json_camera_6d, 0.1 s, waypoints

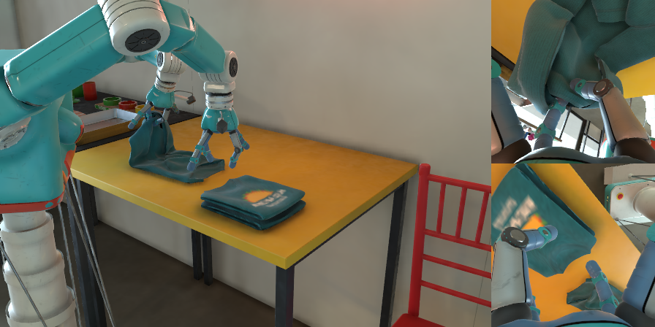R -56 -8 1113, 1 93 36, -78 -22 59, 50, tips 0 -32 123, 96 0 108, 0 32 123, -92 0 113. L -280 -127 1485, -34 75 56, 74 59 -34, 2, tips 0 5 122, 97 0 108, 0 -11 122, -94 0 109. Base. Camera 534, -1 -93 -36
{"right": {"position": [-0.056, -0.008, 1.113], "rotation": [-0.631, 0.288, -0.720, -0.775, -0.221, 0.592], "gripper": 0.050, "thumb": [0.000, -0.032, 0.123], "index": [0.096, 0.000, 0.108], "middle": [0.000, 0.032, 0.123], "ring": [-0.092, 0.000, 0.113]}, "left": {"position": [-0.280, -0.127, 1.485], "rotation": [0.582, -0.296, 0.757, 0.737, 0.585, -0.338], "gripper": 0.002, "thumb": [0.000, 0.005, 0.122], "index": [0.097, 0.000, 0.108], "middle": [0.000, -0.011, 0.122], "ring": [-0.094, 0.000, 0.109]}, "base": [0.000, 0.000, 0.000]}

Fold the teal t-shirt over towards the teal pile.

{"right": {"position": [-0.056, -0.006, 1.113], "rotation": [-0.635, 0.289, -0.716, -0.772, -0.224, 0.595], "gripper": 0.050, "thumb": [0.000, -0.032, 0.123], "index": [0.096, 0.000, 0.108], "middle": [0.000, 0.032, 0.123], "ring": [-0.095, 0.000, 0.109]}, "left": {"position": [-0.264, -0.125, 1.472], "rotation": [0.582, -0.302, 0.755, 0.724, 0.615, -0.313], "gripper": 0.000, "thumb": [0.000, 0.003, 0.121], "index": [0.097, 0.000, 0.108], "middle": [0.000, -0.006, 0.120], "ring": [-0.096, 0.000, 0.108]}, "base": [0.000, 0.000, -0.001]}
